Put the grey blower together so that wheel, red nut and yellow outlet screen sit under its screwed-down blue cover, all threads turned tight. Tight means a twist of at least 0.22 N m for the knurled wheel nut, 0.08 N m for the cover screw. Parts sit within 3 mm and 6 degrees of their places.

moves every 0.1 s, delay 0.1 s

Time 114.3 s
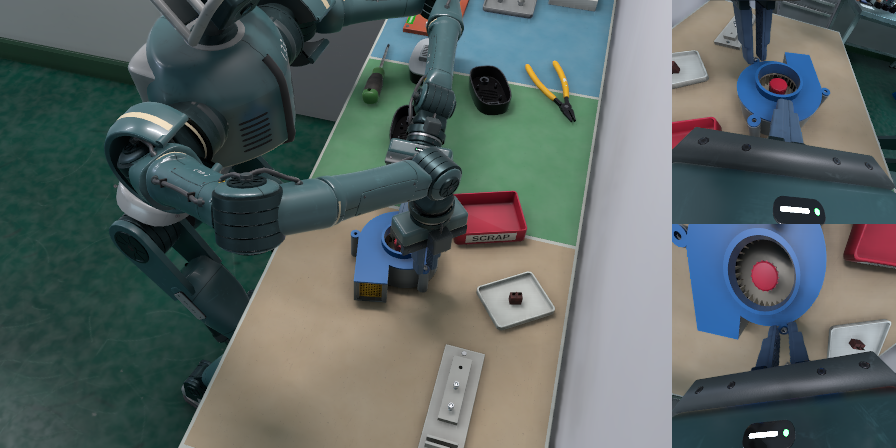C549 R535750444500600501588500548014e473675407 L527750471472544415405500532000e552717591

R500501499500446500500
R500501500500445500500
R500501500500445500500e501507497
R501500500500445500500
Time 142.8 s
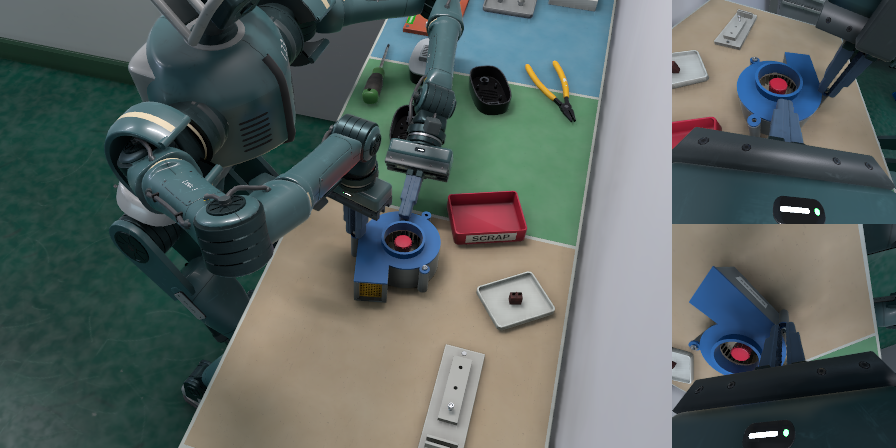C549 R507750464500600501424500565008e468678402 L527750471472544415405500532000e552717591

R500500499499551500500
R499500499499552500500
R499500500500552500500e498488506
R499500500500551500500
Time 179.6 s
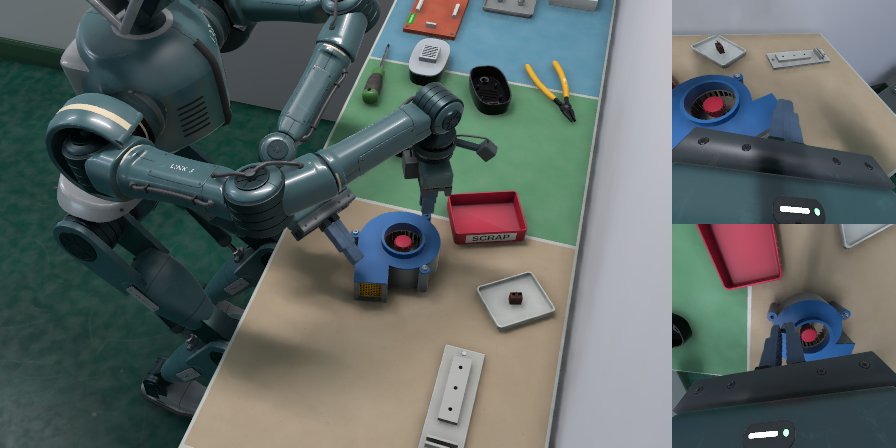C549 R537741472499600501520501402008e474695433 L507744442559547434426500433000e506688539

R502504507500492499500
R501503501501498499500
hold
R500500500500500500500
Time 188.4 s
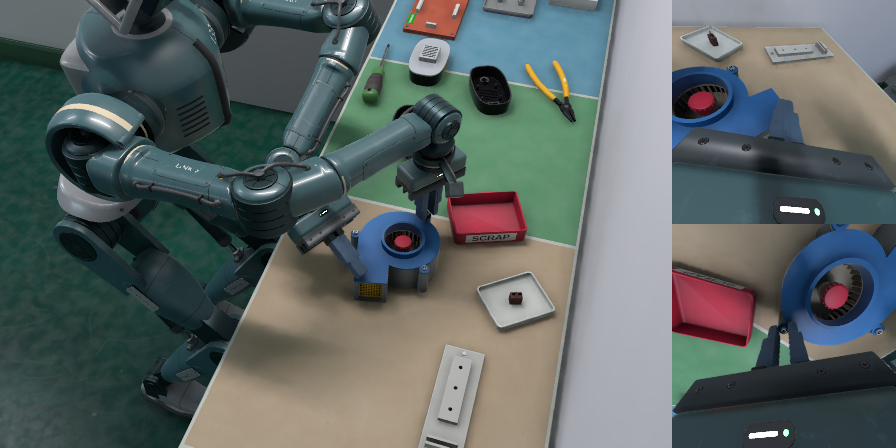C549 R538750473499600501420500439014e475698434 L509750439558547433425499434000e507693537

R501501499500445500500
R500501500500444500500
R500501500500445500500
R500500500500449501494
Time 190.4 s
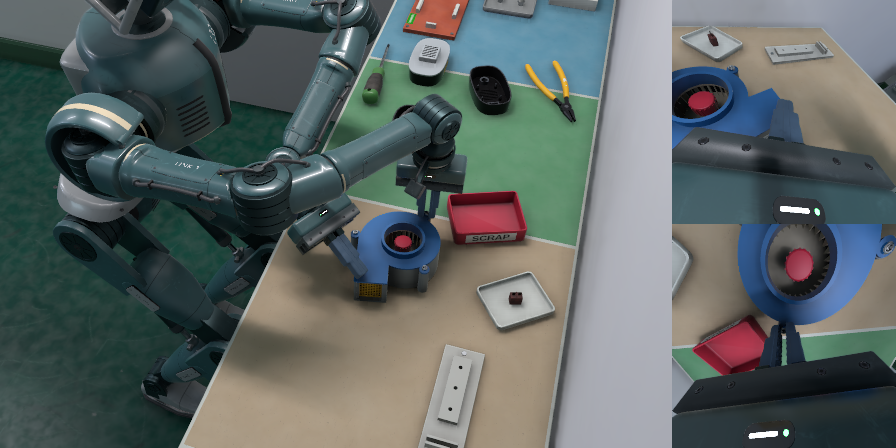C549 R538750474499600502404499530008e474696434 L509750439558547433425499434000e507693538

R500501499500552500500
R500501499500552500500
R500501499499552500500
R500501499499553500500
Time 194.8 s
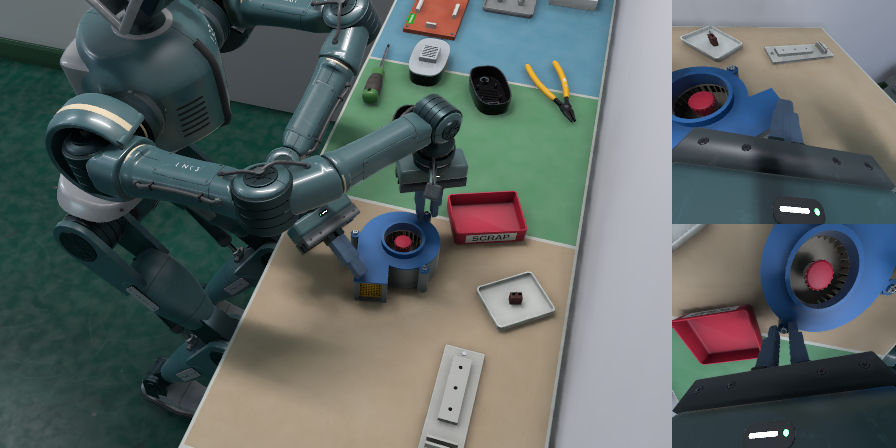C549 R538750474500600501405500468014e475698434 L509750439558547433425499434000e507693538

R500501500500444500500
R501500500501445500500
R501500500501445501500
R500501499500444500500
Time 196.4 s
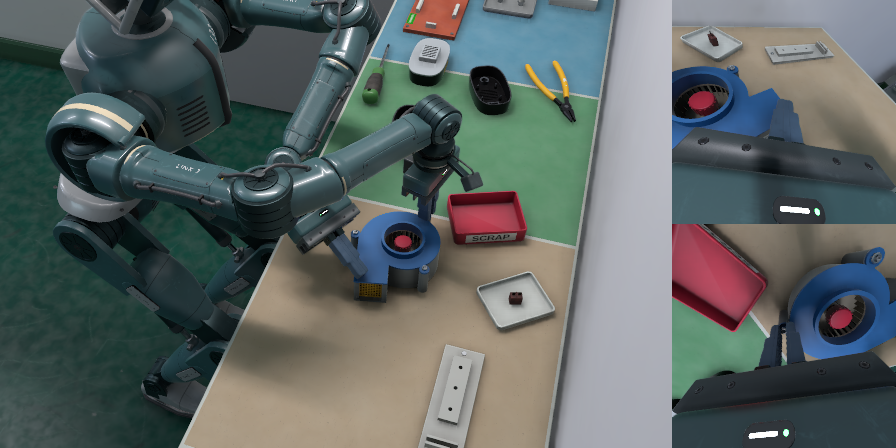C549 R538750474500600502428501431008e475698433 L509750439558547433425499434000e507693538

R500500499500552500500
R500500499500552500500e500494501
R500500499500552500500
R500500499500551500500
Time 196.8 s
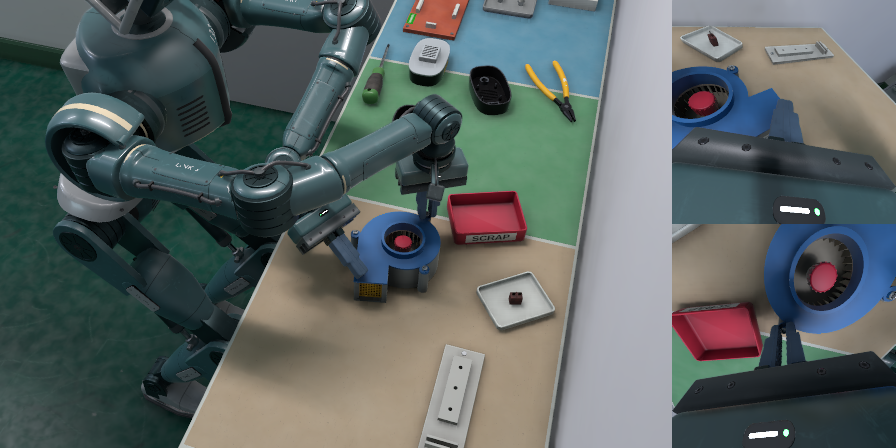C549 R538750474500600502400500501008e474696434 L509750439558547433425499434000e507693538

R500500499500552500500
R500500499500552500500
R500500499500552501500
R500500499499552501500
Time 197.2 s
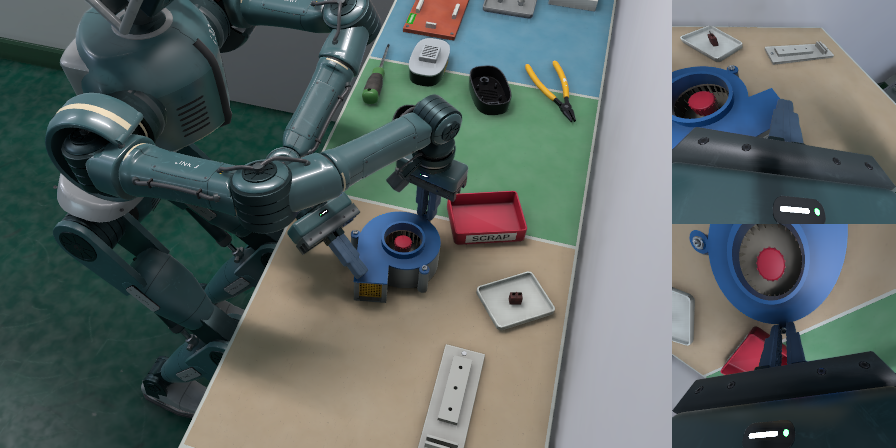C549 R538750474500600502430498571008e474695434 L509750439558547433425499434000e507693538

R500500499499552500500
R500500500500552500500
R500500499500552500500e499493501
R500500499500552500500
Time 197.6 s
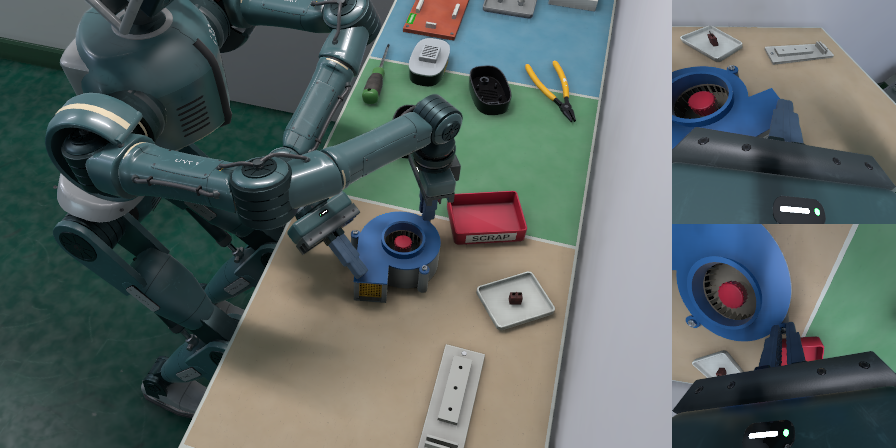C549 R538750474499600502500498600008e474693434 L509750439558547433425499434000e507693537

R500500500499552500500
R500500500499552500500
R500500500500552500500
R500500500500552500500
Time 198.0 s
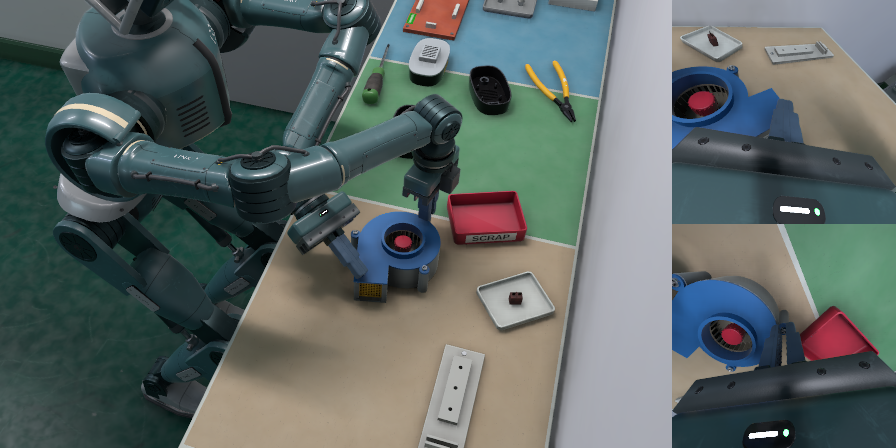C549 R538750474500600501563499578008e474692435 L509750439558547433425499434000e507693537

R500500500500551500500
R500500500500552500500
R500500500500552500500
R500500500500552500500e500491504
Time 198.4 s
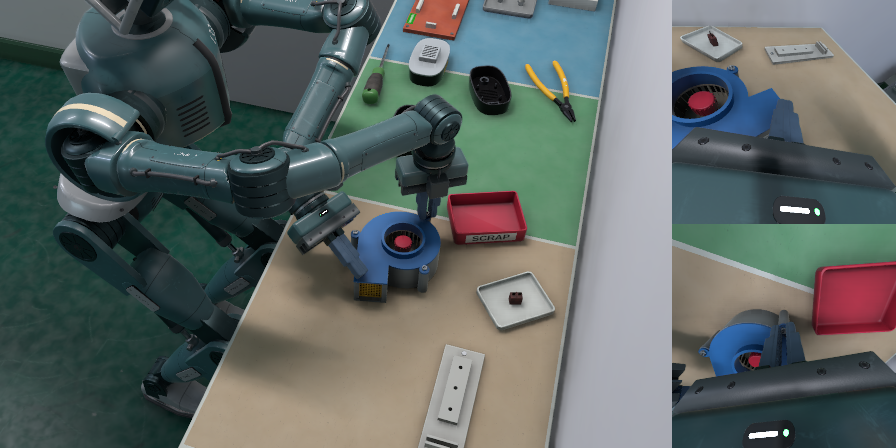C549 R538750474500600502600500501008e474689435 L509750439558547433425499434000e507693537

R500500500500552500500
R500500500500548500500
R500500500500530500500
R500500500500511500500
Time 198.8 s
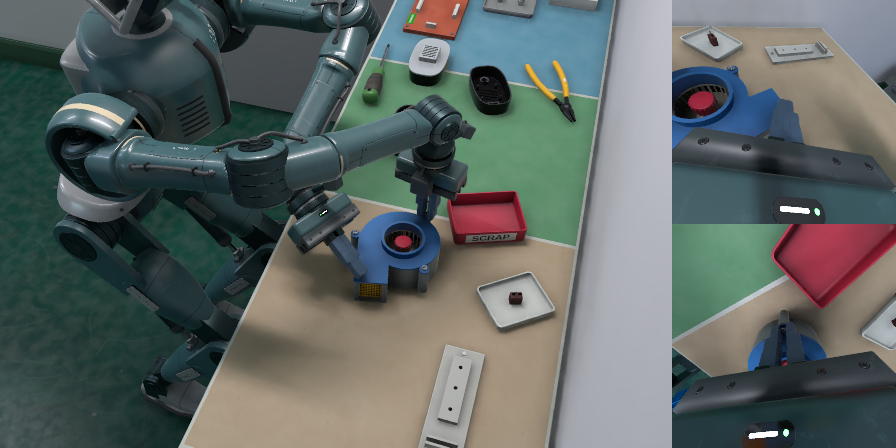C549 R538751474500600502580501440008e473687436 L509750439558547433425499434000e507693537

hold
hold
R500500500500499500506
R500500500500494500500
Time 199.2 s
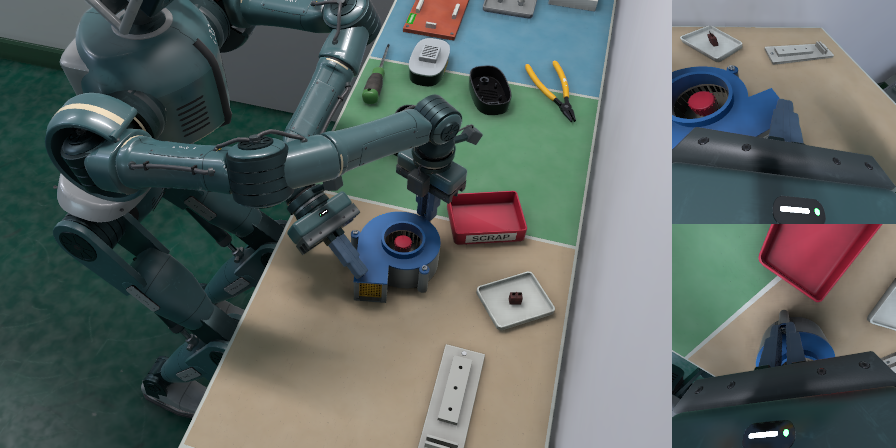C549 R538751474500600502574501432008e473686437 L509750439558547433425499434000e507693537

R500500499500475500500
R500500499500456500500
R501500500500447500500
R501500500500445500500
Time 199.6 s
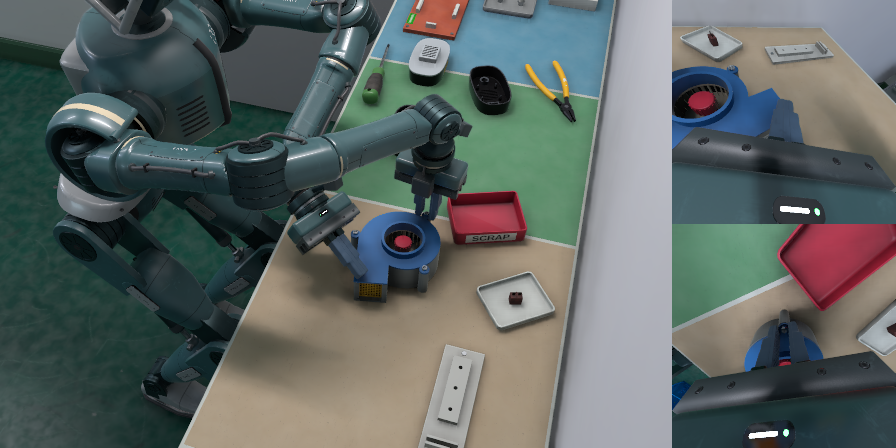C549 R538750474500600502596501472014e474688436 L509750439558547433425499434000e507693537

R500500499500444500500
R500500500500445500500
R500501500500445500500
R501500500500445500500
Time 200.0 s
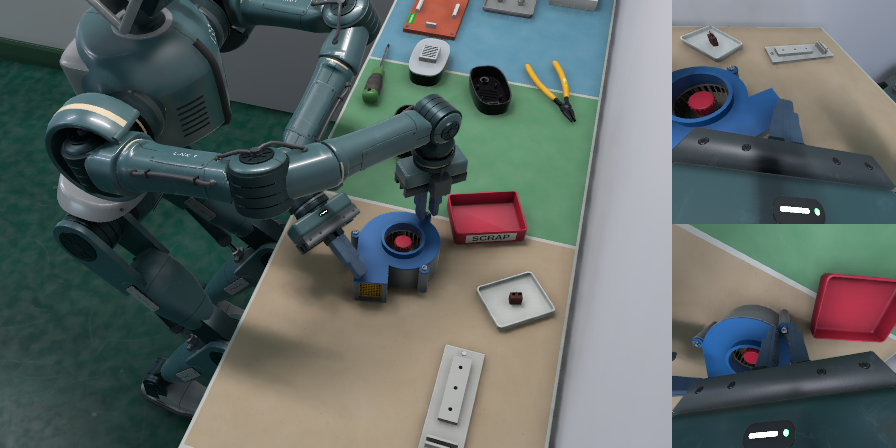C549 R538750474500600502585499552014e474691435 L509750439558547433425499434000e507693537

R501500499500444500500
R500501500500445500500
R500501499500445500500
R500500500500444500500
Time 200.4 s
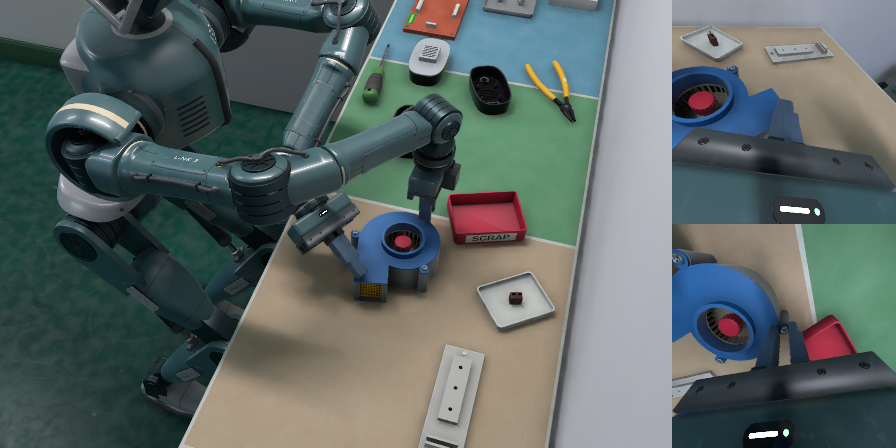C549 R538750474500600501518499598014e474693434 L509750439558547433425499434000e507693537

R501500500500445500500
R500501500500445500500
R500501499500444501500
R500500499500444500500
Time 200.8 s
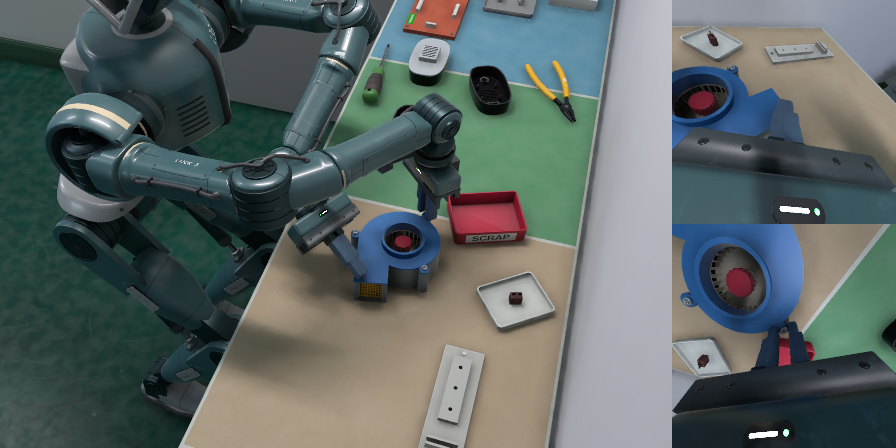C549 R538750474500600501448499586014e474695434 L509750439558547433425499434000e507693537

R501500500501444500500
R500500500501444500500
R500501500500444500500e500500500
R500501500500445500500
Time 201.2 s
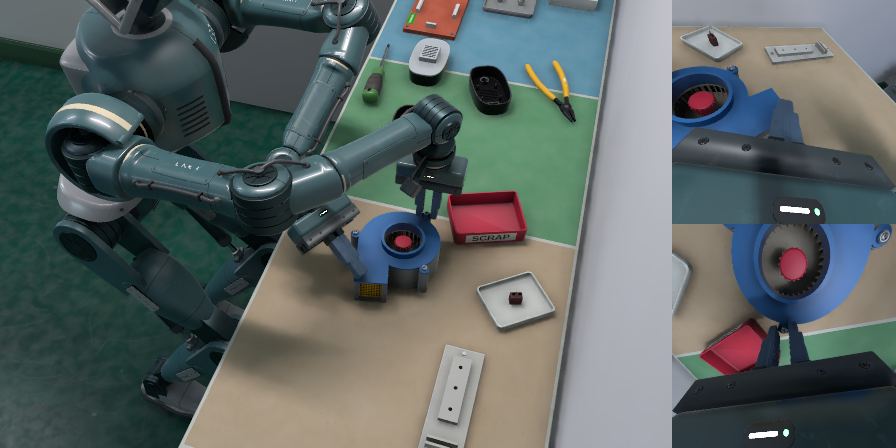C549 R538750474500600502400500509014e474697433 L509750439558547433425499434000e507693537

R501500500500444500500
R500500500500445500500
R500500500500445500500
R500501500500445500500
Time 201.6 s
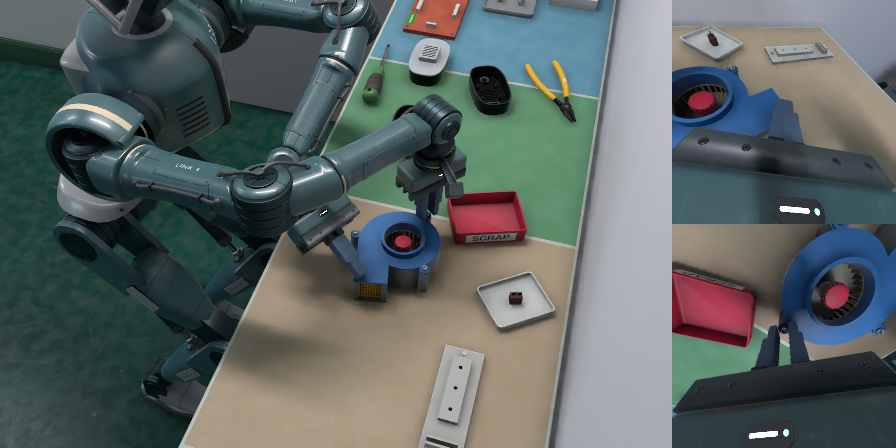C549 R538750474500600502427501432014e474698433 L509750439558547433425499434000e507693538

R501501499500445500500
R500501499500444501500
R500501500500445501500
R500501501500448500494
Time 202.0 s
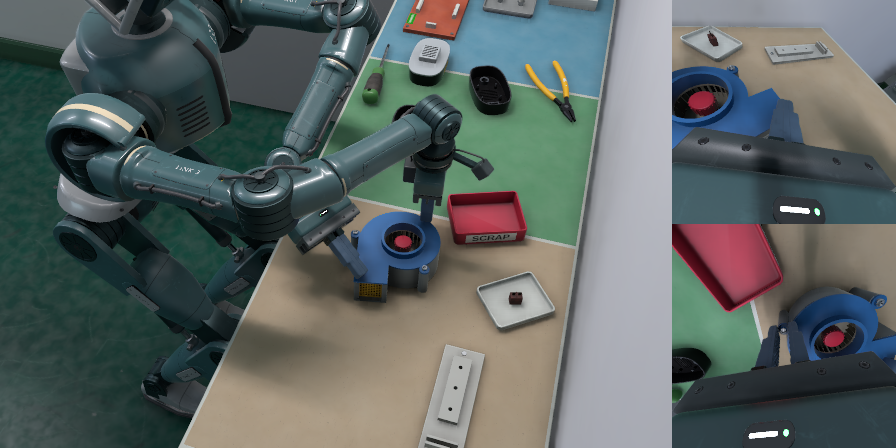C549 R538750473499600502490501400014e475699433 L509750439558547433425499434000e507693538

R501500500500469500500
R501500499500494500495
R501500500500521500497
R501500500500542500500
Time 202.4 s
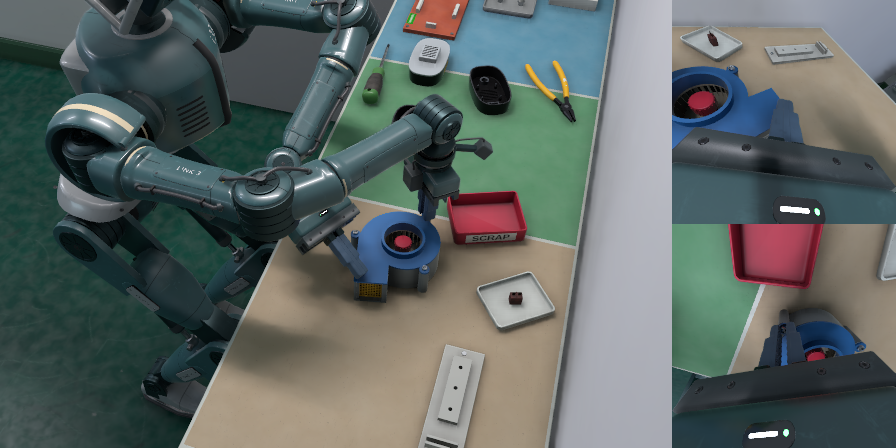C549 R538750474499600501536502407009e475700434 L509750439558547433425499434000e507693537

R501500500500551499497
R501500500500552499500e499495499
R501500499500552500497
R500500499500552500500
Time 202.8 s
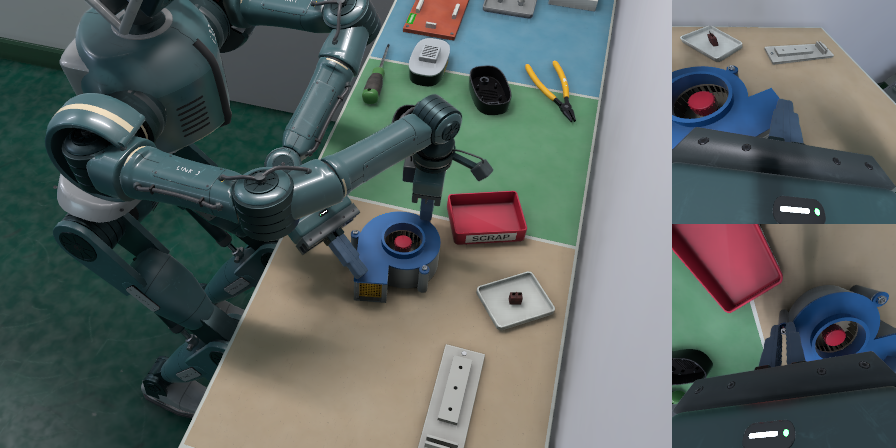C549 R538750474500600502460501408008e475698434 L509750439558547433425499434000e507693537

R500500499499552500500
R500500499499552500500
R500500499500553500500
R500500499500552500500
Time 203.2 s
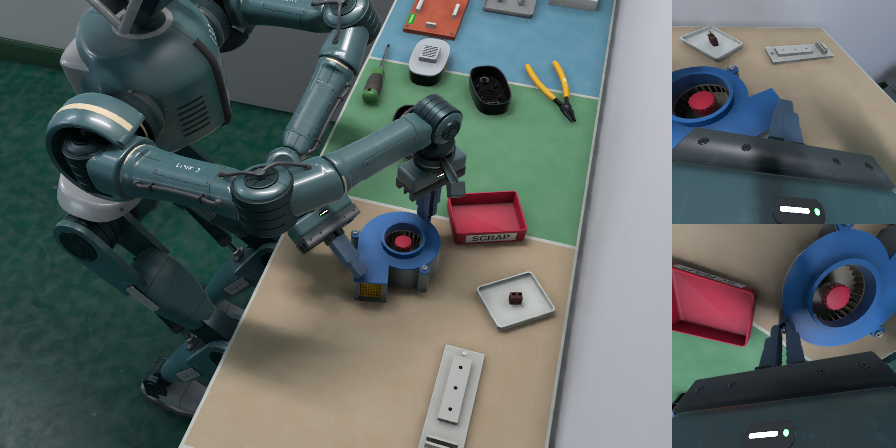C549 R538750474499600501407500463008e475697434 L509750439558547433425499434000e507693538

R500500499500552500500
R500500499500552500500e500494501
R500500499499552500500
R500500499499552500500
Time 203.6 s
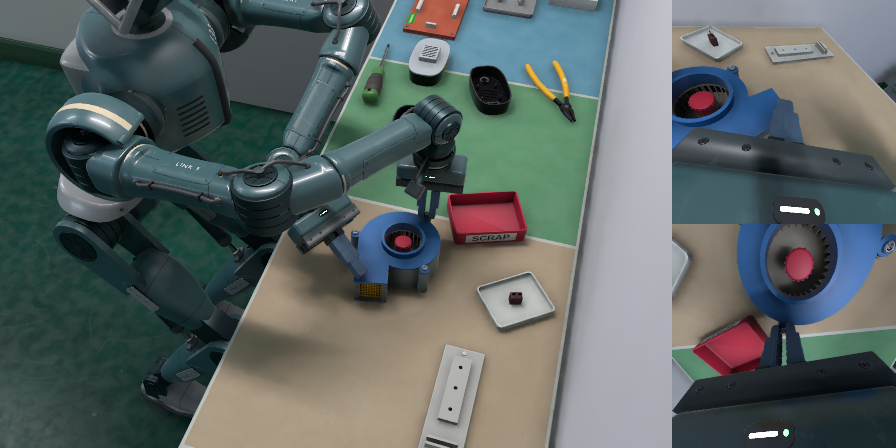C549 R538750474500600502408499539008e474696434 L509750439558547433425499434000e507693537

R500500499500552500500
R500500499500551500500
R500500499500552500500
R500501499500551501500
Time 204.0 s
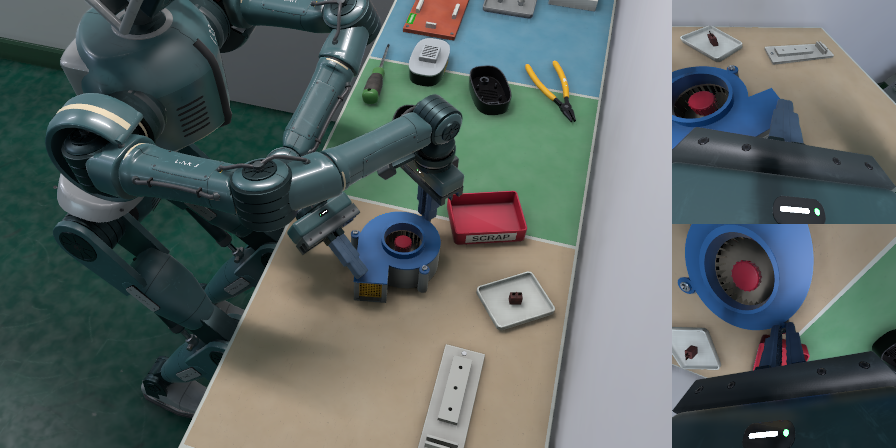C549 R538750474500600502462498593008e474694434 L509750439558547433425499434000e507693538

R499500500500551501500
R499500500499552500500e499491502
R500500500499552500500
R500500500500552500500
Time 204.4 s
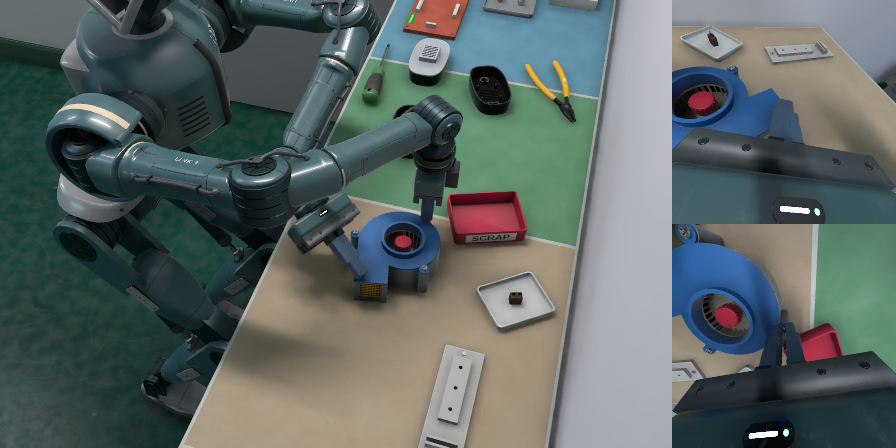C549 R538750474500600502538499592008e474692435 L509750439558547433425499434000e507693537

R500501500500551500500
R500501500500551501500
R500500500500552501500
R500500500500551500500
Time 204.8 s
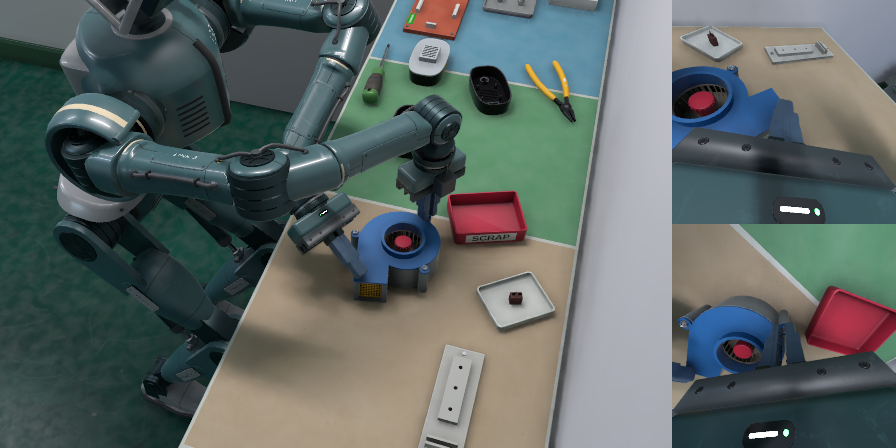C549 R538750474500600502588499548008e474691435 L509750439558547433425499434000e507693537

R500500500500552500500
R500500500500552500500
R500500500500552500500
R500500500500548500500
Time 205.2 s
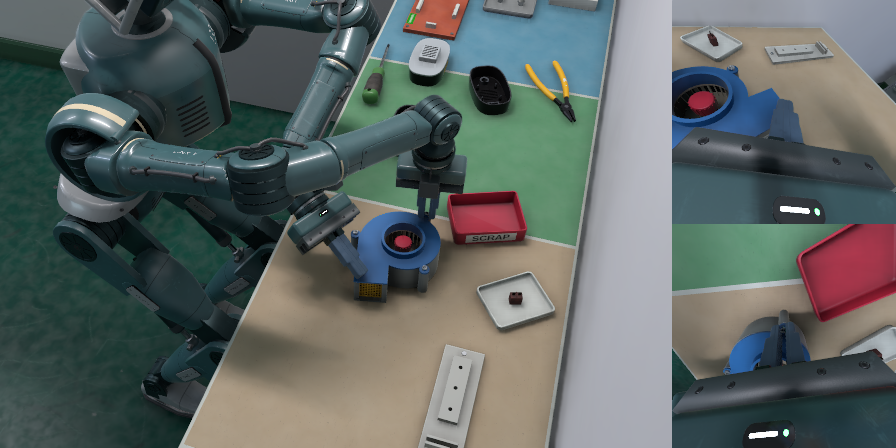C549 R538750474500600502596501472008e474689436 L509750439558547433425499434000e507693538

R500500500500530500500
R500500500500511500500
hold
hold
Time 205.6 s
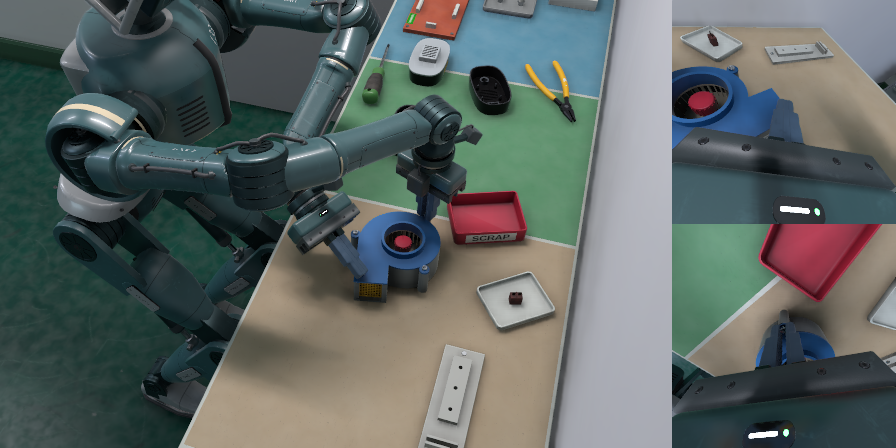C549 R538751474500600502573501432008e473687436 L509750439558547433425499434000e507693538

R500500500500498500506
R500500500500494501500
R500501500500475501500
R501501499500455500500
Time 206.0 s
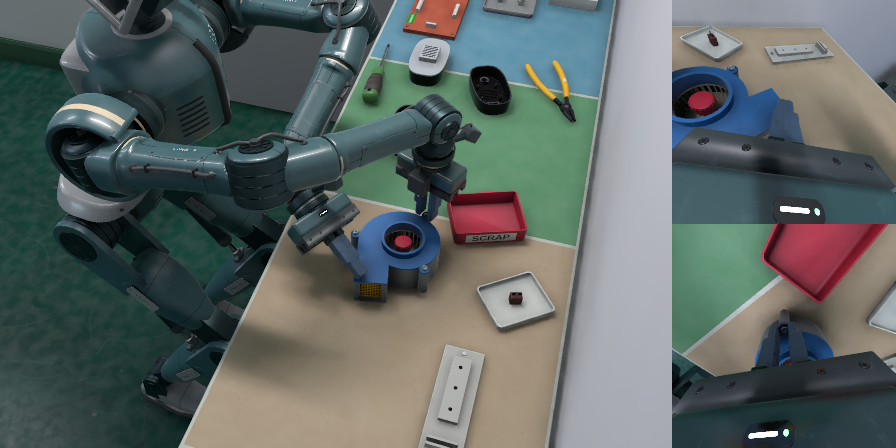C549 R538750474499600502579502438014e474687436 L509750439558547433425499434000e507693538

R501500499500446500500
R500499499500445500500
R500500500500445500500
R500500500500444500500
